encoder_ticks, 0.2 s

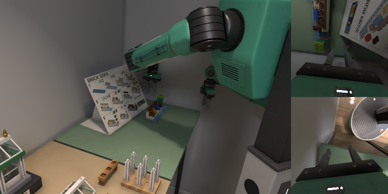R joints 15 18 -38 111 24 -110 -25, 445 -121 84, 0 -1 -100, -94 35 0, 60. L joints 62 16 -75 57 65 -81 -7, 712 121 97, -1 0 -100, 72 69 -1, 34. Torso joints 791. Base. Camera -521 694 608, 85 -37 -38, -37 -93 7
2216,2250,1614,3308,2324,791,1759,60,2757,2229,1192,2697,2782,1127,1973,34,791,0,0,2048

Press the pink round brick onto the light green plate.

2215,2250,1615,3308,2325,790,1760,60,2748,2197,1196,2575,2778,1181,1893,34,791,0,0,2048
